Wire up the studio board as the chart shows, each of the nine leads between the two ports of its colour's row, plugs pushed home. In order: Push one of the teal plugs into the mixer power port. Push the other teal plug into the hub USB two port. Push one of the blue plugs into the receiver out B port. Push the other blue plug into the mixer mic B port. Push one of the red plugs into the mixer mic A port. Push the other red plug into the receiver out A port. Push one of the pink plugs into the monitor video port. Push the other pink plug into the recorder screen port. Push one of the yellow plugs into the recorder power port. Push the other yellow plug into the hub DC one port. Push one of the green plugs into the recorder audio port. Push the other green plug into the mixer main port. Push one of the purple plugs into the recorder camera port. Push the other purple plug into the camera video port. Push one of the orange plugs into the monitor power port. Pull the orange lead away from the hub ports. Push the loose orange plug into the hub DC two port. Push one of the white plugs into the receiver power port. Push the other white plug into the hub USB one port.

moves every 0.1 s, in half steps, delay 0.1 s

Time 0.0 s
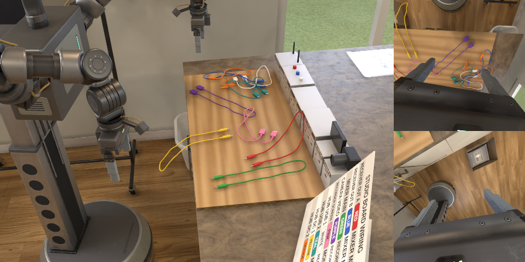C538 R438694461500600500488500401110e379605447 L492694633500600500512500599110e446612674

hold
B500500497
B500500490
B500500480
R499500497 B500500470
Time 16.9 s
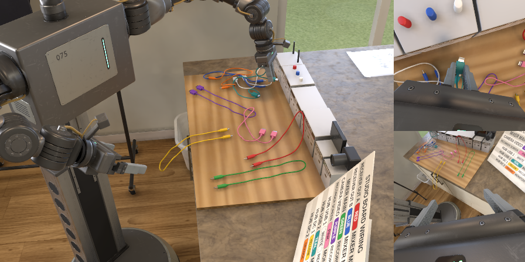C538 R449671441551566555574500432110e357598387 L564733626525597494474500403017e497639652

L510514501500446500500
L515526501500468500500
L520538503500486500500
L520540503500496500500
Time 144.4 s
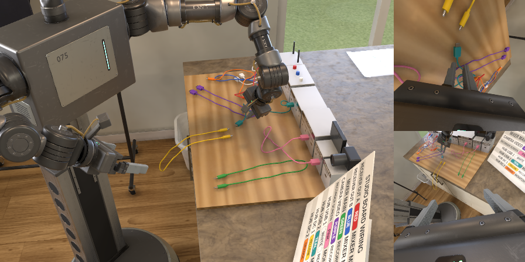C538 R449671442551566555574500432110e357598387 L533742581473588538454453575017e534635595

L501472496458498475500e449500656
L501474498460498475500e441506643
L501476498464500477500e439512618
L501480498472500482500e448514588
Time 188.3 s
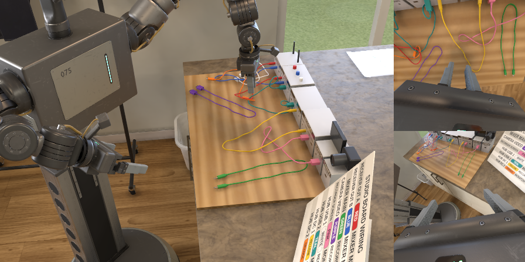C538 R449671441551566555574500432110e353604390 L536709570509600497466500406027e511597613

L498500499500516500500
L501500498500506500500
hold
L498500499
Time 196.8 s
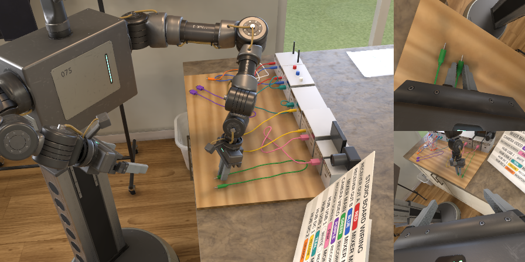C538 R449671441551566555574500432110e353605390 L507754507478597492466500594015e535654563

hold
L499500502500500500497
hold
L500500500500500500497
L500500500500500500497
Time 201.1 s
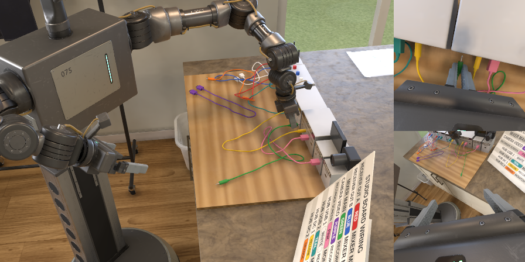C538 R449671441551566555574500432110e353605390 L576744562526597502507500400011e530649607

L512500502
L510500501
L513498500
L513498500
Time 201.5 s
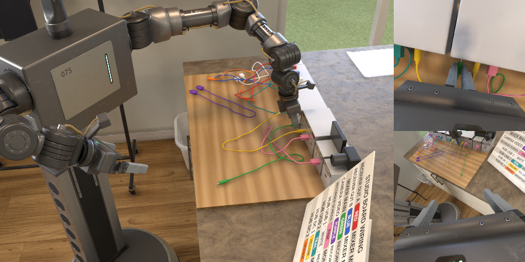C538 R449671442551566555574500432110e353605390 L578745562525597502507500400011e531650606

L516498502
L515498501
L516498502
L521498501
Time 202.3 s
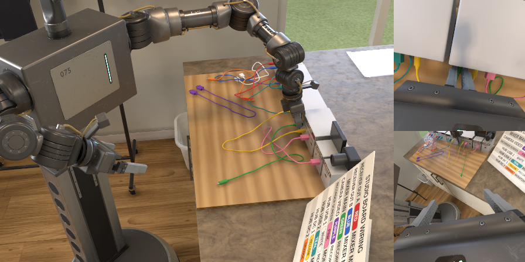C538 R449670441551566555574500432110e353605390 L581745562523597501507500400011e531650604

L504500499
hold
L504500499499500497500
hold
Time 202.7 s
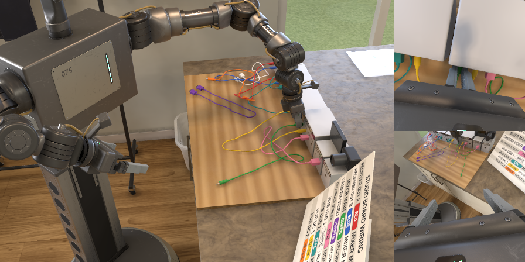C538 R449671442551566555574500432110e353605390 L581745562523597502507500400011e531650604

hold
L498498499501500496500
L494498498
hold
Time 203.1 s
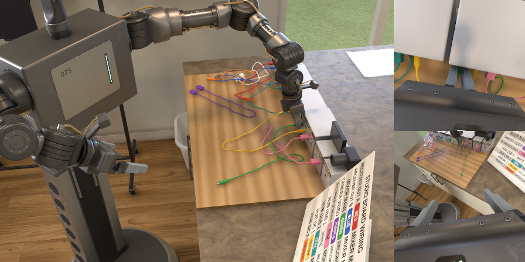C538 R450671441551566555574500432110e353605390 L581745562525597502507500400011e531650605

L494498498
hold
hold
hold
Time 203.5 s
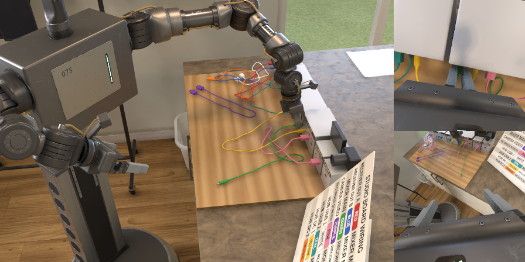C538 R450671442551566555574500432110e353605390 L581745562526597502507500400011e531650605

L498498499500500500500
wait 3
L500500500
hold
hold
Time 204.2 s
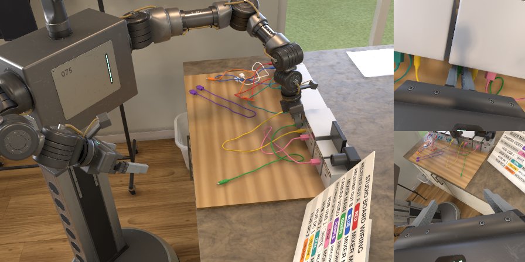C538 R449671442551566555574500432110e353605390 L581745562526597502507500400011e531650605

hold
L500500500500500500510
L500500500500500500509
hold
hold
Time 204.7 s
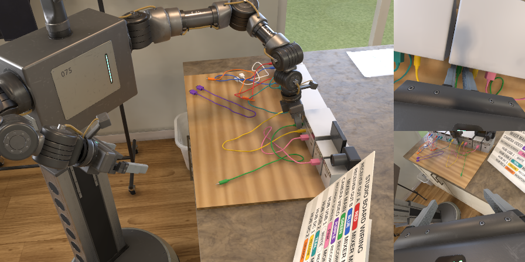C538 R449671442551566555574500432110e353605390 L581745562526597502507500400021e531650605

L498496499
L494486500
L489472500
L482454498
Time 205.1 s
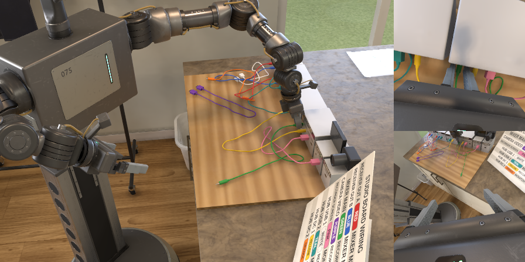C538 R449671441551566555574500432110e353605390 L580743562526597502507500400020e531649606

L472444494499504502507
L460454486499518502500
L450474474500536500500
L439488455500560500500
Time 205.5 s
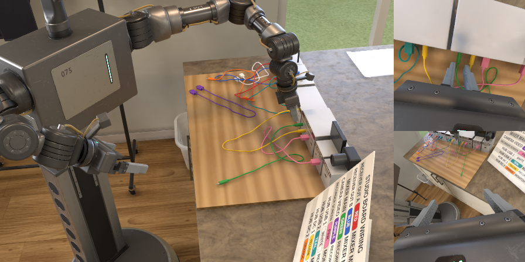C538 R449671441551566555574500432110e353605390 L573734560526597500499500400027e529645611

L431496437499582502500
L424500427499598502500e500496500
L420502421499608502500e503494491
L417500418499612502500e509494475
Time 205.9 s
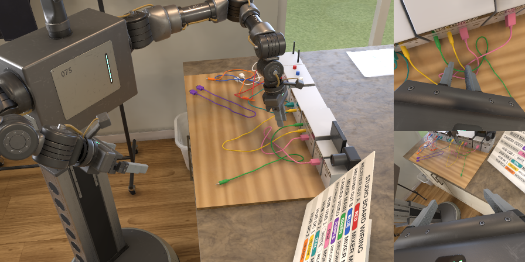C538 R449670442551566555574500432110e353605390 L559733547521597485442500419027e529644611

L416500419501612503500e513496469
L419500418499612502500e517496453
L418502420499612502500e519492435
L418500420500610500500
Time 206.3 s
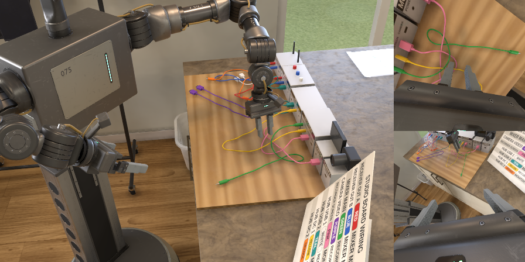C538 R449671442551566555574500432110e353605390 L542733530504597476401500485027e532643602

L418498420500610500500
L415500421502610501500
L419502423502608501500
L428506432500596500500e504490387
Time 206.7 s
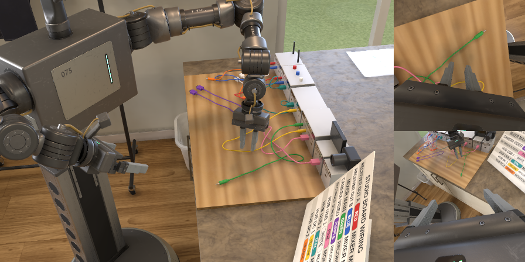C538 R449671442551566555574500432110e353605390 L525733514486597481420500560027e535641580

L443512446499578502500e499490402
L463516466499552502500e496498433
L478518479500530500500e498506457
L491516495500512500500
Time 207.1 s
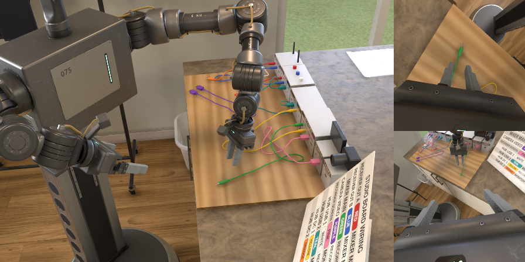C538 R449671441551566555574500432110e353605390 L514736504478597490458499591027e535641565

L498508499
hold
hold
hold
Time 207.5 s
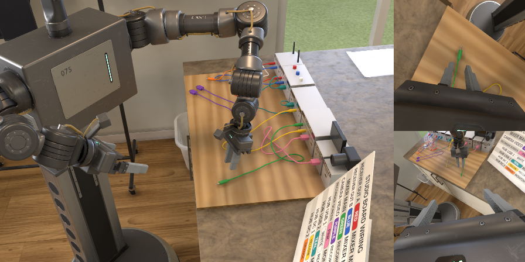C538 R449671442551566555574500432110e353604390 L514737503478597491461499592027e535642564

hold
L498500499
L489506496
L480514491
L474526489
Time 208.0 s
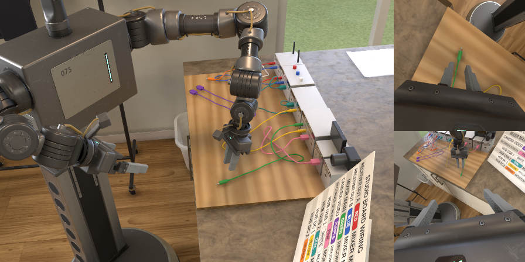C538 R449671442551566555574500432110e353604390 L512739503478597491460500592027e535643563

L474538489
L483550494
L492554499
L497550501
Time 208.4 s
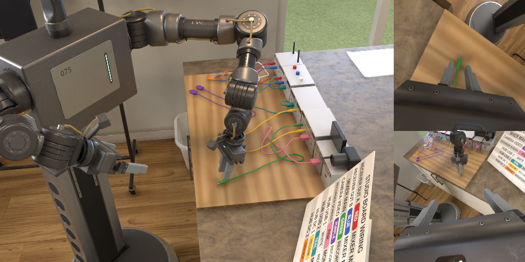C538 R449671441551566555574500432110e353604390 L508748501478597491460499592027e534649559

L499540502
L500524500
L499512497500500500494
hold
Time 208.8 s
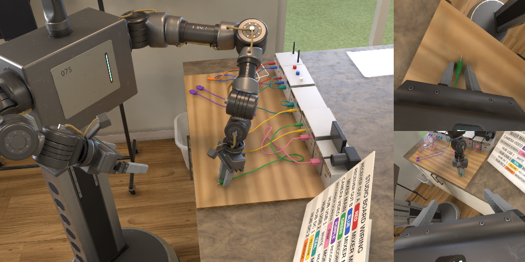C538 R449671441551566555574500432110e353604390 L508754501478597491460499592027e534654558

L500502500
L502500501498500499494
hold
L499500502500500500494
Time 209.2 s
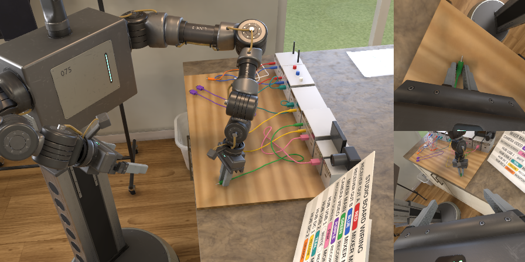C538 R449671441551566555574500432110e353604390 L508754501478597490460500592017e534654559

hold
L498500499500500500496
hold
L500500500
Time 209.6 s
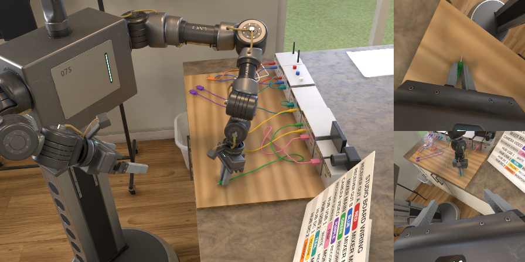C538 R449671441551566555574500432110e353604390 L508754501478597491460500592011e534654558

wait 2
L500498500
L500488500
L501472503
L504446512500494500500
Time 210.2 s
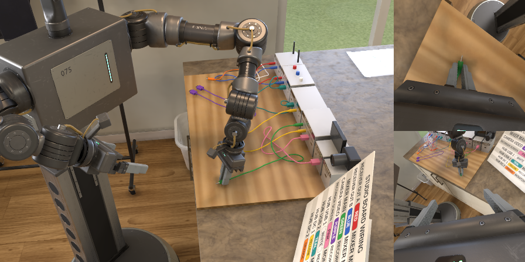C538 R449671441551566555574500432110e353604390 L508752501478597491460500592011e534652559

L510424525500482500500
L524416553500464500500
L540426580502444501500e503454618
L551452607501426503500e494472650
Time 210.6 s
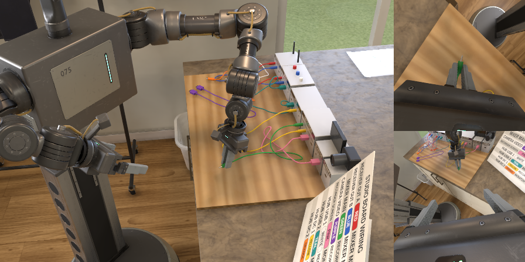C538 R449671441551566555574500432110e353605390 L513736511481597486440500580011e536643576

L560474623499414502500e480492671
L562490630500410500500
L564498631500410500500
L564500631500408500500
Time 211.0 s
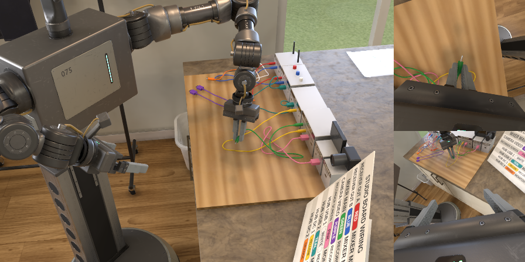C538 R449671442551566555574500432110e353605390 L526733537493597476404500528011e529643610

L563500628500408500500
L563500628501410498500
L563500628501410498500
L564500631502408501500
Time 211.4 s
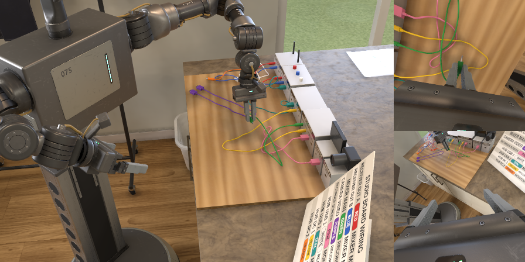C538 R449671442551566555574500432110e353605390 L539733564509597476407499463011e514648636

L564500631500408500500
L565502633501408498500
L564500631503410499500
L565500629503410499500e465512526
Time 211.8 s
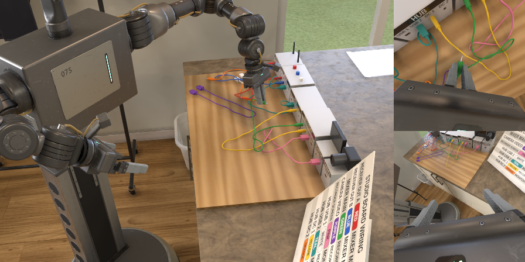C538 R449671442551566555574500432110e353605390 L552733591521597486449499414011e502651648

L563500622503414499500e478512515
L554504604503426499500
L546510580503444499500
L539524552503464499500
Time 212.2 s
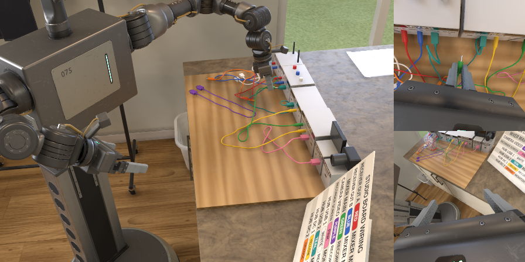C538 R449670442551566555574500432110e353605390 L563734614525597499500499400011e499652650

L532534524501484498500
L529540508
L525540502
L517532500500500500500
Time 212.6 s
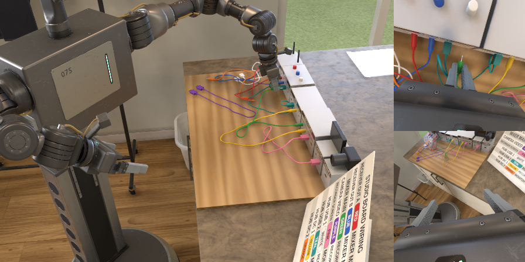C538 R449671441551566555574500432110e353605390 L569742617526597502508500400011e503652646

L511520500
hold
hold
hold
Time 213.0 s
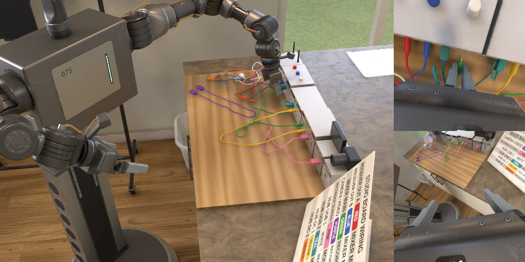C538 R449671442551566555574500432110e353605390 L570744617526597502508499400011e505652645

hold
hold
L501500498
hold
hold
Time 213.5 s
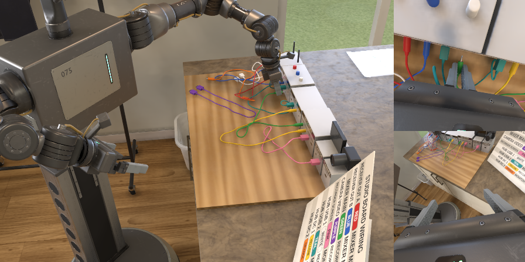C538 R449671442551566555574500432110e353605390 L570744617526597501508499400011e505652645

hold
L502500501500500500490
L504500499
L506500500
L509500499
L511500500
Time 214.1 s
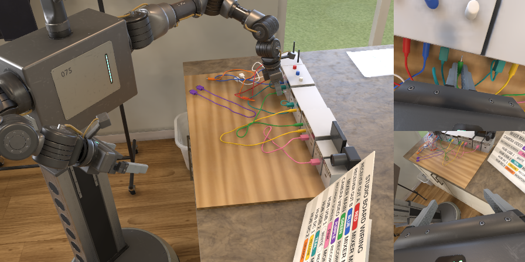C538 R449671442551566555574500432110e353605390 L571745617526597501508499400011e506651644

L512500502
L512500502
L510500501
L511498500
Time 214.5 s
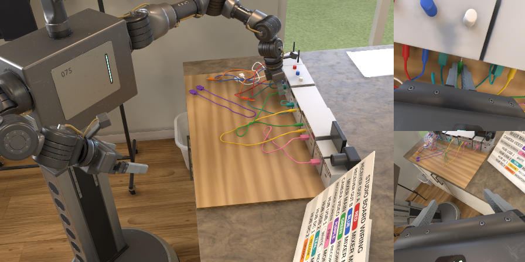C538 R449671442551566555574500432110e353605390 L573745617525597502508499400011e508651642

L513498500
L515498501
L516498502
L517498500
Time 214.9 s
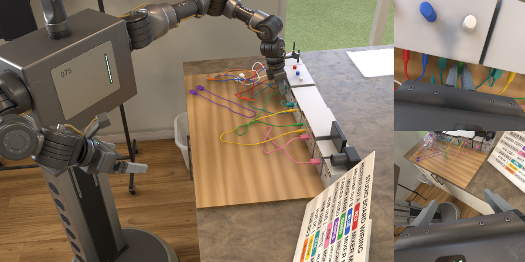C538 R449671442551566555574500432110e353605390 L575745617525597501508499400011e509651641

L519498500
L523498502
L527498501
L525498500
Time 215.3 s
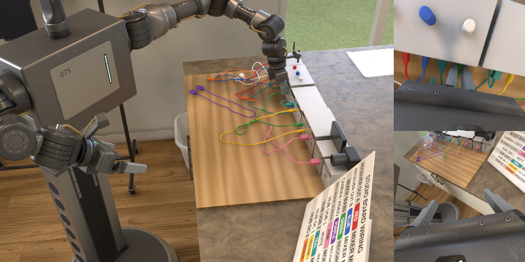C538 R449670441551566555574500432110e353605390 L576745617524597501508499400011e510651640

L502502501500500500500
L504500499501500496500
hold
L504500499
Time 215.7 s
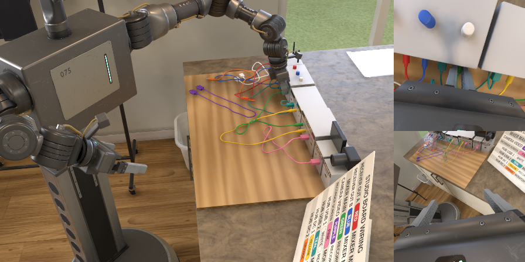C538 R449671442551566555574500432110e353605390 L576745617524597502508500400011e510651640

hold
hold
L503500499499500496500
L499498497
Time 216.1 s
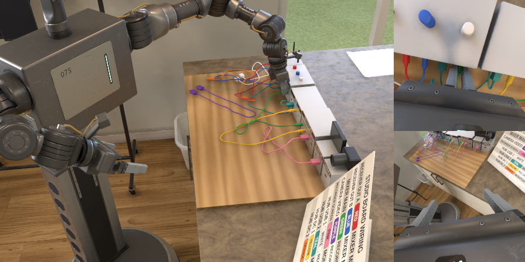C538 R449671441551566555574500432110e353605390 L576745617524597502508500400011e510651640

L494498498
hold
hold
hold
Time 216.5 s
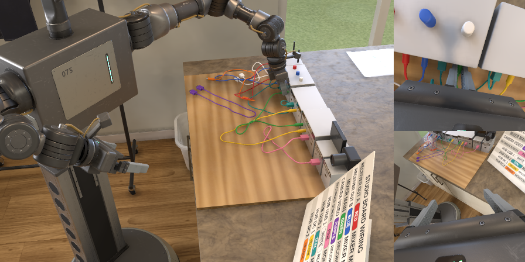C538 R450671442551566555574500432110e353605390 L576745617526597502508500400011e509651641

L498496499
L498496499500500500500
hold
hold
